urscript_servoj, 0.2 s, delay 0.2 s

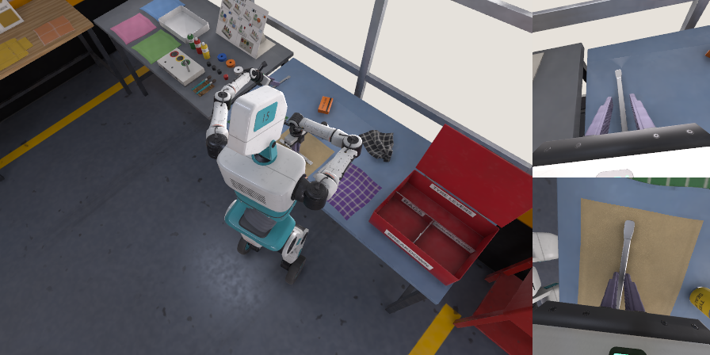R joints 82 7 -96 93 -98 84 10, 390 38 20, 0 0 -100, 97 -23 0, 14. L joints 79 37 -97 33 122 -36 -36, 763 399 40, 66 -21 -72, -29 -96 0, 40. Torso joints 351. Base. Camera -461 -442 1489, 37 32 -87, 53 -84 -8
servoj([1.4385, 0.1212, -1.6669, 1.6303, -1.7056, 1.4665, 0.1816]) # right
rq_move(228) # right
servoj([1.3743, 0.6454, -1.6943, 0.5816, 2.1325, -0.6250, -0.6369]) # left
rq_move(176) # left
set_torso([0.351])
set_base([0.000, 0.000, 0.0000])

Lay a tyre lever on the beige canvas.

servoj([1.4293, 0.1188, -1.6748, 1.6219, -1.7153, 1.4574, 0.1778]) # right
rq_move(255) # right
servoj([1.3082, 0.5657, -1.6206, 0.4338, 2.1706, -0.6296, -0.7529]) # left
